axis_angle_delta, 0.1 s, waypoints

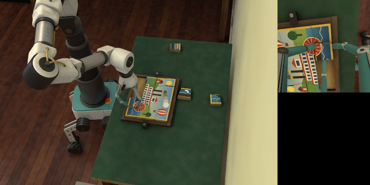R 310 -399 40, 4 -2 -100, -66 75 -4, 50, tips 0 -31 199, 28 16 199, -26 16 199. Base. Camera 470 -1375 1354, -8 62 -78, 99 0 -10

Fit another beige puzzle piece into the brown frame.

position: -0.3 0.1 -0.5; rotation: -0.40 -0.92 -0.01 6.0; gripper: 3.5; thumb: 0.0 0.3 -0.1; index: -0.4 -0.2 -0.1; middle: 0.3 -0.2 0.0
base: 0.0 -0.1 0.0
